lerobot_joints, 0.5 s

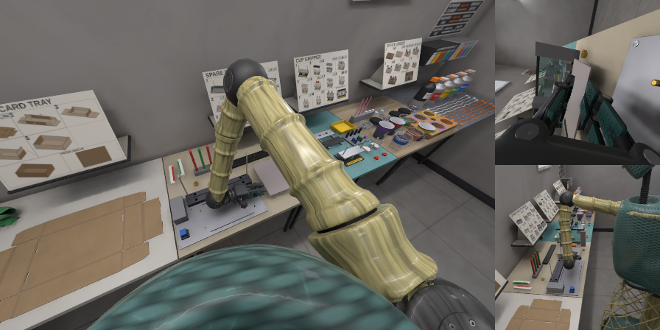R joints 107 -13 23 112 97 94 -78, 567 -166 66, 21 -95 -25, 5 26 -96, 22. Torso joints 774. Base. Head -11 48. Camera 128 -15 760, 65 -13 -75, -19 -98 0
{"j1.pos": 107.5, "j2.pos": -12.5, "j3.pos": 23.3, "j4.pos": 111.5, "j5.pos": 96.7, "j6.pos": 93.7, "j7.pos": -78.4, "grip.pos": 19, "t1.pos": 773.7, "forward.pos": 0.0, "left.pos": 0.0, "turn_left.pos": 0.0, "pan.pos": -11.0, "tilt.pos": 48.2}

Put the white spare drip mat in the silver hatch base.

{"j1.pos": 104.7, "j2.pos": -13.3, "j3.pos": 21.7, "j4.pos": 109.2, "j5.pos": 96.6, "j6.pos": 94.9, "j7.pos": -83.4, "grip.pos": 19, "t1.pos": 773.7, "forward.pos": -0.1, "left.pos": 0.0, "turn_left.pos": 0.0, "pan.pos": -10.9, "tilt.pos": 48.2}
